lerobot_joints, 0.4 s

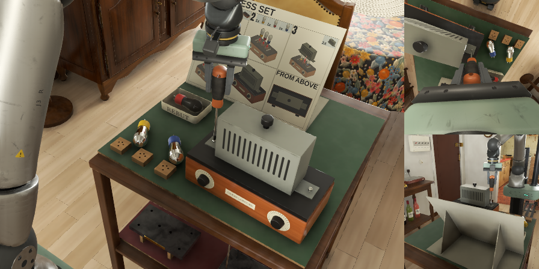R joints -12 27 -23 90 11 66 -34, 576 -46 263, 0 0 -100, -36 93 0, 31. Torso joints 525. Camera -85 -407 794, 64 38 -67, 54 -84 3
{"j1.pos": -11.8, "j2.pos": 26.6, "j3.pos": -22.8, "j4.pos": 89.8, "j5.pos": 10.9, "j6.pos": 65.8, "j7.pos": -34.3, "grip.pos": 29, "t1.pos": 525.4}

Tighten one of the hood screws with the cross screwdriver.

{"j1.pos": -12.7, "j2.pos": 26.9, "j3.pos": -24.0, "j4.pos": 90.6, "j5.pos": 11.6, "j6.pos": 64.7, "j7.pos": -28.4, "grip.pos": 20, "t1.pos": 525.3}
